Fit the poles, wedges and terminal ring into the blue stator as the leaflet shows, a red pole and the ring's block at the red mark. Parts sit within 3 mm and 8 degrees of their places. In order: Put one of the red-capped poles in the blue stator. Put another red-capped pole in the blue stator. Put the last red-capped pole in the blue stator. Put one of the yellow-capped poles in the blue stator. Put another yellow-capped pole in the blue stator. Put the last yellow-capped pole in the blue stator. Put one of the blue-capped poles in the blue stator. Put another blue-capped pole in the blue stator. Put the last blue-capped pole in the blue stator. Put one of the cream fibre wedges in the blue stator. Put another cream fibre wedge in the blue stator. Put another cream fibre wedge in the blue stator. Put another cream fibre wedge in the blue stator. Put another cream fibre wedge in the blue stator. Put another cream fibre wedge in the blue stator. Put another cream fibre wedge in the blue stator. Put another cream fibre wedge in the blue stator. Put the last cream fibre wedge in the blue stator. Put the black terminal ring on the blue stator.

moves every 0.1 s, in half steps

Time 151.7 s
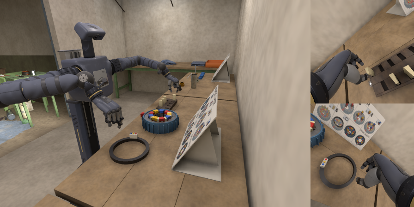C521 R451583408500600500593500462019t515523624i515570626m507544574r490541566l479539559e351542394 L535598576504600498408504540018t515476625i515430626m506457574r490460566l479461560e460542648

hold
hold
hold
L500516500501500502500e504494494
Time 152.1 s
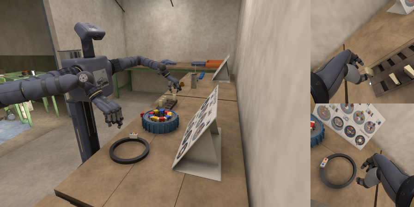C521 R451583408500600500593500462019t515523624i515570626m507544574r490541566l479539559e351542394 L536600576504600498408504539018t515476625i515430626m506457574r490460566l479461560e460542648

L500532500t500495500i500505500e508494493
L500530500t500494500i500506500
L499522498t500494500i500506500
L499512498t500499500i500502500
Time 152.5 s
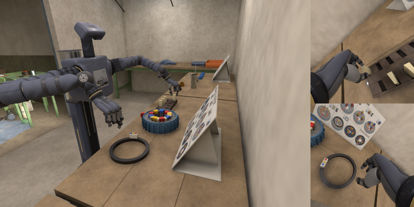C521 R451583408500600500593500462019t515523624i515570626m507544574r490541566l479539559e351541394 L536606576503600498408503539012t515472625i515434626m506457574r490460566l479461560e461542647

Lt500494498i501507498r500500499l500500499
Lt501488496i502513496m500500497r500500497l500500497
Lt501484495i502516495l501500497
L500496500m500500497r500500497
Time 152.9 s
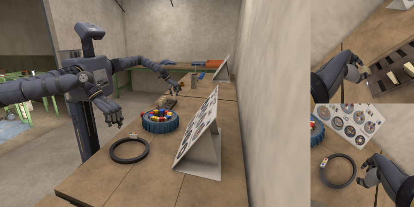C521 R452583408500600500593500462019t515523624i515570626m507544574r490541566l479539559e351541394 L535606576503600499408503539010t515471624i515436625m506456571r490460563l479461557e462542647

L500474500m500500497r500500497l501499497
L500444500m500500497
L497416497500502500500m500500497r500500497l500500498
L494402487500510500500m500500497r500500497l500500498
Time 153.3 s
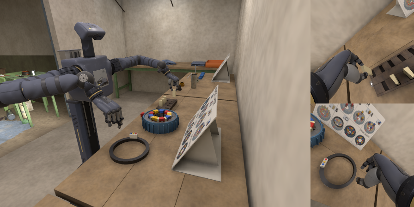C521 R452583408500600500593500462019t515523624i515570626m507544574r490541566l479539559e351541394 L535592575503600498409504540010t515471624i515436625m506456568r490460560l479460554e460541648

L481414462500532500500
L470438436501554502500m500500497r500499497l500499498
L463466422501566502500
L460486414500572500500e535476473
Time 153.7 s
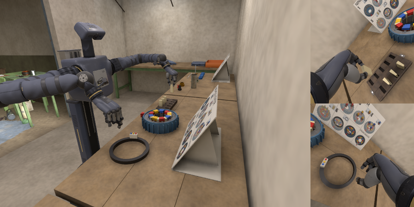C521 R451583408500600500593500462019t515523624i515570626m507544574r490541566l479539559e351541394 L529581563502600498427503569010t515470624i515436625m507456565r490459557l479460552e464538646

L458496415498574501500m500499498r500499499l500499499e540472467
L458494415498574501500
L458496413498574501500
L458498413500574500500t502486496r499498499
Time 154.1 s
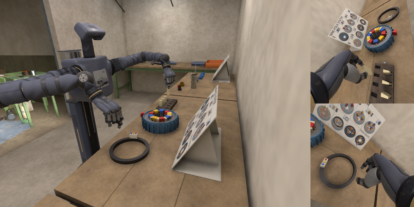C521 R451583408500600500593500462019t515523624i515570626m507544574r490541566l479539559e351542394 L519580542500600497482503598010t515470624i515436625m507455563r490458556l478459551e474532637

L458500415500574500500
L458500415498574501500
L458500413498572501500e561490412
L458502413498572501500
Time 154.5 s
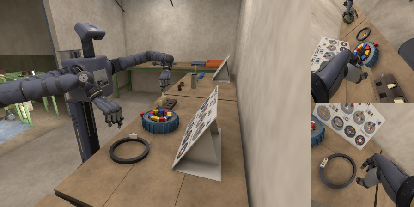C521 R452583408500600500593500462019t515523624i515570626m507544574r490541566l479539559e351542394 L509579524498600497536503593010t516470624i515436625m507455563r490457556l478459551e487530620

L458502415500574500500
L458504415500574500500
L458504413500572500500e538506377
L458506413500572500500e528502366
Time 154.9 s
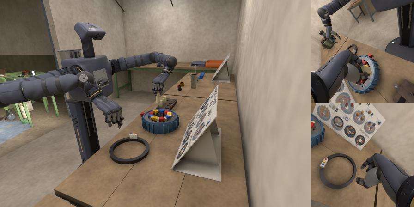C521 R452583408500600500593500462019t515523624i515570626m507544574r490541566l479539559e351541394 L500580505497600498580503560009t516470624i515436625m507455563r490457556l478459551e497532595

L458504413498572501500e517506359
L458504415498572501500e504508357
L460506419500570500500e490510360
L462510426499562498500e481510369
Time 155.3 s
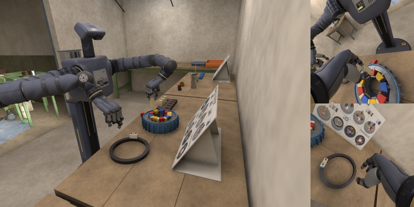C521 R452583408500600500593500462019t515523624i515570626m507544574r490541566l479539559e351541394 L491581487496600500599504510009t516470624i515437625m507455563r490457556l478459551e499533564

L474524450500544500500e480514410
L487534475500524500500
L497524491
L499508498499502498500
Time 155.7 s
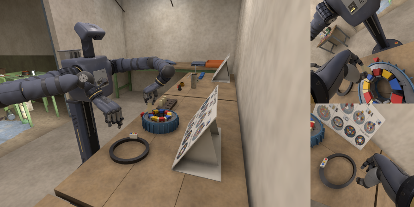C521 R452583408500600500593500462019t515523624i515570626m507544574r490541566l479539559e351542394 L488587481496600500600504494009t516469624i515437625m507455563r490457556l478459551e496536551

hold
hold
hold
L501500502501500496500
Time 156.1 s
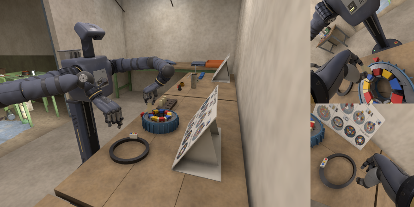C521 R451583408500600500593500462019t515523624i515570626m507544574r490541566l479539559e351542394 L488587481497600500600503494008t516469624i515437625m507455563r490457556l478459551e495536550

L503500503499500492500
L503504501
L500508500
L498510501
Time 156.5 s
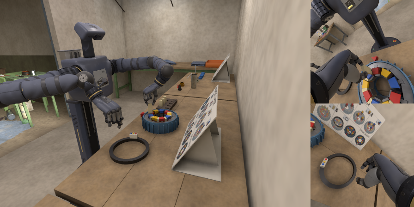C521 R451583408500600500593500462019t515523624i515570626m507544574r490541566l479539559e351542394 L489588481500600500600500494008t516469624i515437625m507455563r490457556l478459551e496536551

L500510500
L500510500
L500508500
L500508500
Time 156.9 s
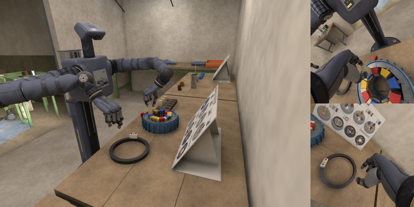C521 R451583408500600500593500462019t515523624i515570626m507544574r490541566l479539559e351542394 L489590481500600500600500494008t516469624i515437625m507455563r490457556l478459551e496537551

L500510500
L500510500
L500510500
L500510500
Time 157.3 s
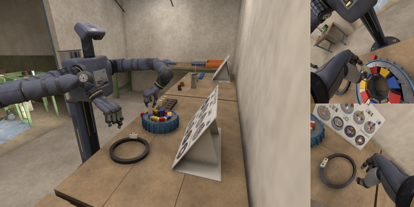C521 R452583408500600500593500462019t515523624i515570626m507544574r490541566l479539559e351542394 L489592481500600500600500494008t516469624i515437625m507455563r490457556l478459551e496538551

L500510500
L500510500t500487496
L498508501
hold
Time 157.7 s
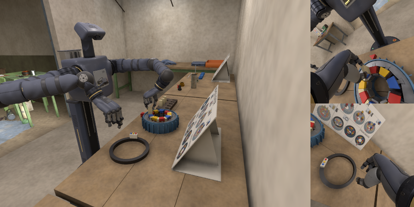C521 R452583408500600500593500462019t515523624i515570626m507544574r490541566l479539559e351542394 L489594481500600500600500494008t515469624i515437625m507455563r490457556l478459551e496540551

L501500502
hold
L500500500
L500502500
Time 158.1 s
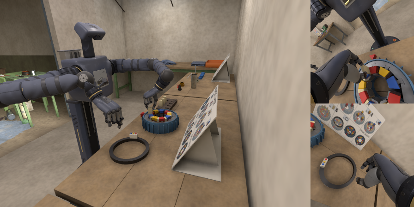C521 R452583408500600500593500462019t515523624i515570626m507544574r490541566l479539559e351542394 L489594481500600500600500494008t515469624i515437625m507455563r490457556l478459551e496540551

L500516500
L500532500e499508498
L500540500
L500538500
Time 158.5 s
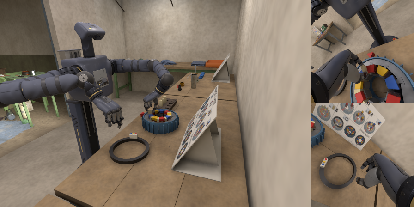C521 R452583408500600500593500462019t515523624i515570626m507544574r490541566l479539559e351541394 L489600481500600500600500494008t515469624i515437625m507455563r490457556l478459551e496542551

L500532500
L500522500t502490498i502511497
Lt501496499i501504499
Lt500501500i500499500
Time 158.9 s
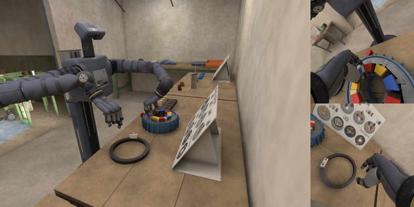C521 R451583408500600500593500462019t515523624i515570626m507544574r490541566l479539559e351541394 L489605481500600500600500494010t515471624i515436625m507455563r490457556l478459551e496545550

Lt500501500i500498500
Lt500502500i500498500
Lt500503500i500497500
Lt500505500i500496500m500501505r500502504l500500503
Lm500502507r500501503l500501503
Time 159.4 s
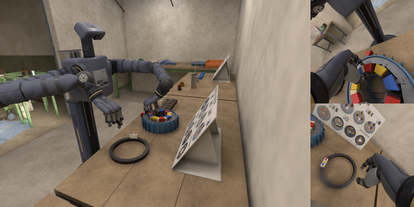C521 R451583408500600500593500462019t515523624i515570626m507544574r490541566l479539559e351541394 L489605481500600500600500494017t514475624i515431626m507456564r490457557l478459552e496545551

Lm500501508r500502507l501502506
Lm500500506r500501504l501501503
Lm500500502r500500504l500500503
Lt501501500m500500502r500500502l500500502
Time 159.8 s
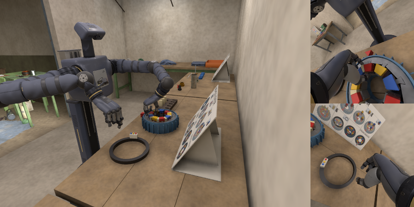C521 R451583408500600500593500462019t515523624i515570626m507544574r490541566l479539559e351541394 L489605481500600500600500494019t514477624i515429626m507457572r490459563l478460557e496545551

L500494500r500500502
L500470500m500499502r500500502
L503446508500502500500i500501499r500501502l501501501
L509438539500506500500t500496500i500506499m499500500r500501501e510462535
